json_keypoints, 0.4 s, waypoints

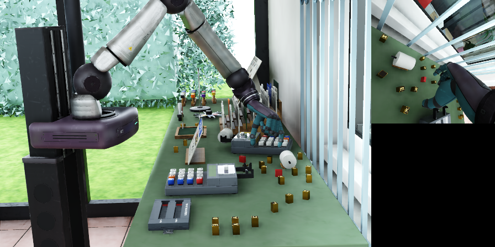R 559 190 102, -7 -29 -95, 97 -23 0, 51, tips 15 1 125, 15 92 126, 6 44 74, -10 40 66, -21 39 60. Base. Camera 708 -1361 501, -25 95 -21, 97 25 -5
{"arm": {"points": [568.3, 225.4, 216.4, 524.8, 198.5, 102.1, 594.2, 182.1, 101.8], "thumb": [15.0, 1.4, 124.7], "index": [14.9, 91.8, 125.5], "middle": [6.4, 43.7, 74.5], "ring": [-9.6, 39.9, 66.1], "little": [-21.3, 39.2, 59.7]}, "base": [0.0, 0.0, 0.000]}

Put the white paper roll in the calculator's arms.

{"arm": {"points": [613.1, 314.5, 184.9, 587.2, 260.3, 75.0, 657.5, 274.3, 75.0], "thumb": [15.1, 0.6, 124.5], "index": [14.9, 92.3, 125.1], "middle": [6.4, 43.7, 74.6], "little": [-21.2, 39.2, 59.8]}, "base": [0.1, -0.2, 0.000]}
